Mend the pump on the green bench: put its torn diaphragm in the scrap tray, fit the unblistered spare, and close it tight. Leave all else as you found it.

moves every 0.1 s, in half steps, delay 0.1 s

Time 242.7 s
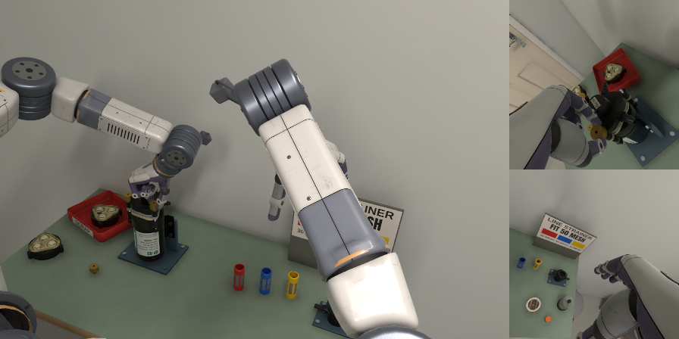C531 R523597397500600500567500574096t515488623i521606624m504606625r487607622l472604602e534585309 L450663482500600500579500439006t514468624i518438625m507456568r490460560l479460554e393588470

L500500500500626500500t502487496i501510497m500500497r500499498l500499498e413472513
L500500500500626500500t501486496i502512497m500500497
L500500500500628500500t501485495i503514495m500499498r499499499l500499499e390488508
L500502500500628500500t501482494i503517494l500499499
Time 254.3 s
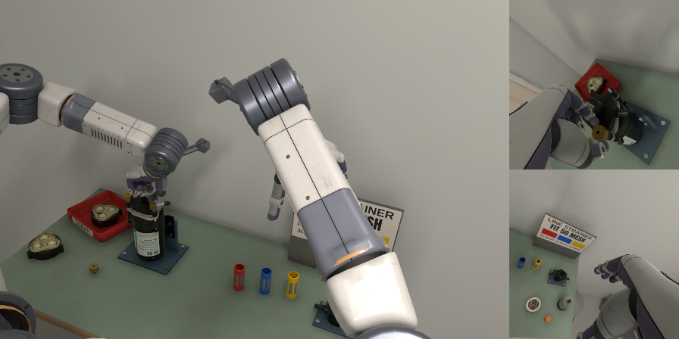C531 R523597397500600500567500574096t515488623i521606624m504606625r487607622l472604602e534585309 L450663482500600500570500428012t515473624i516435625m506456574r490459566l478461559e389592471

L500502500500472500500t501489497i501510497m500500499r500500498l501500499
L498502501t502476492i503522492m500500497r500500497l501500497e503492498
Lt504467485i506532485r500500497e502494499
Lt504464483i507532484m500500497r500500497l501500497
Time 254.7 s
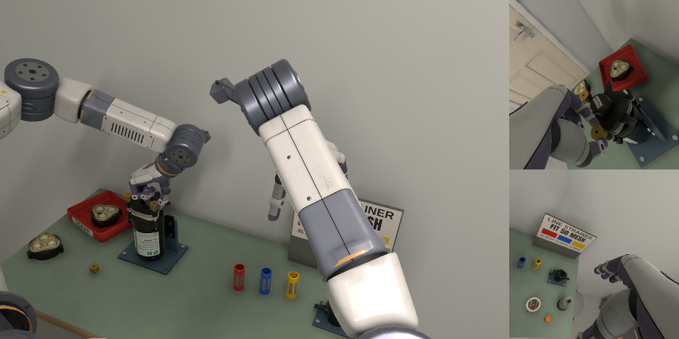C531 R523597397500600500567500574096t515488623i521606624m504606625r487607622l472604602e534585309 L450663482500600500589500454007t516469624i515438624m506456572r490459565l479461558e396589469

Lt503465484i506531485m500500497r500500497
Lt503468486i506529487m500500497r500500497l500500498
L500500500500530500500t503472488i505526488m500500497r500500497l500500498
L498500501500576500500t502476491i504523491m500500497l500500498
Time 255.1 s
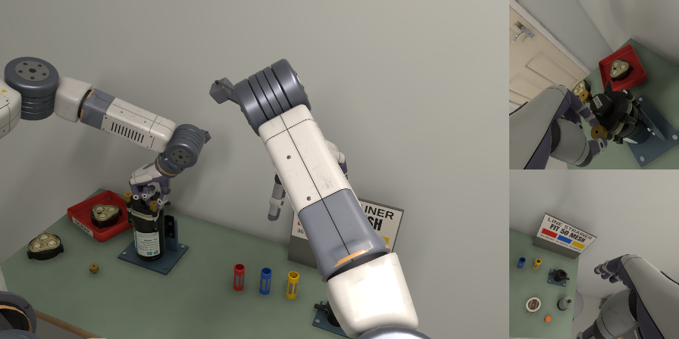C531 R523597397500600500567500574096t515488623i521606624m504606625r487607622l472604602e534585309 L450663482500600500589500454006t516468624i515438625m506456569r490460561l479460555e396588469

L498500501500612500500t501480493i503519493m500500497r500499497l500499498e436468514
L498500501500626500500t501483494i503516494m500500497l500499498
L500500500500628500500t501485495i502513495m500500497e409472514
L500500500499626498500t501486496i502512496m500499498r499499498l500499499
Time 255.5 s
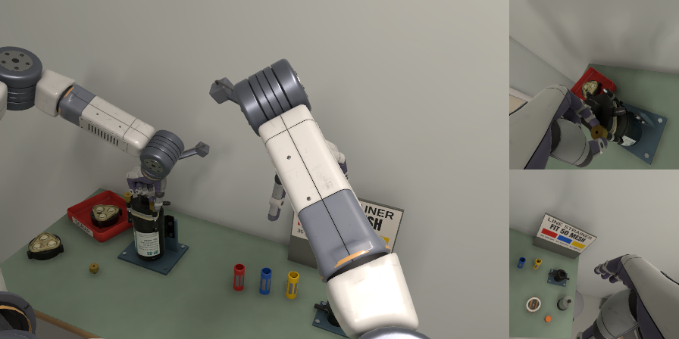C531 R523597397500600500567500574096t515488623i521606624m504606625r487607622l472604602e534585309 L450663482500600500544500410007t516468624i515438625m506456565r490459558l479460552e386584471

L500500500499626498500t501485496i502513496e387492507
L500502500499626498500t501480493i503519493r499499499e376520506
L500500500500620500500t502478492i504521493r500499499
L500500500500608500500i504521492
